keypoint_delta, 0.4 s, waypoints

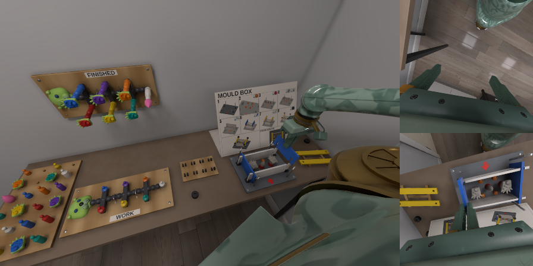R 352 443 390, 0 100 0, -96 0 -27, 5. L -463 450 -185, 0 100 2, 47 2 -88, 110. Base. Head -36 44. Camera 581, 0 70 72, 100 0 0

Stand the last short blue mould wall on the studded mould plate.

R497523498497499498506500501 L500500500 B500500500
